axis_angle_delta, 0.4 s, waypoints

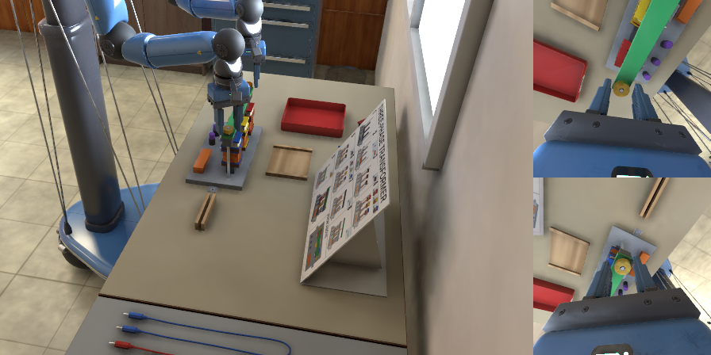R 456 -308 964, -1 0 -100, -82 -58 1, 39. L 456 -52 965, -1 0 -100, -97 -24 1, 39. Base. Camera 716 -1419 1672, -11 79 -61, 99 17 4

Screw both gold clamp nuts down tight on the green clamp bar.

right position: 0.0 0.0 0.0; gripper: 0.0
left position: 0.0 0.0 0.0; gripper: 0.0
base: 0.0 0.0 0.0
